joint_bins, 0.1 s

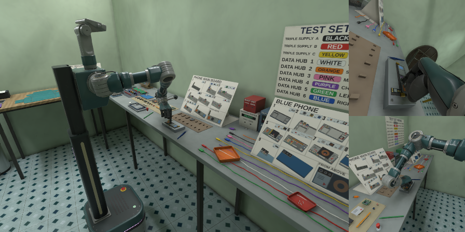R joints 98 19 -133 96 -82 112 2, 432 -207 37, -15 -40 -90, -31 -85 43, 0, tips 21 44 80, 17 48 124, 6 43 75, -10 40 66, -22 39 59. Torso joints 692. Base. Camera -192 -1189 565, 51 76 -39, 82 -58 -5

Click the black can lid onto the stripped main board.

129 128 128 129 128 128 128 0 128 128 128 128 128 128 128 128 128 128 128 128 128 128 128 128 128 128 128
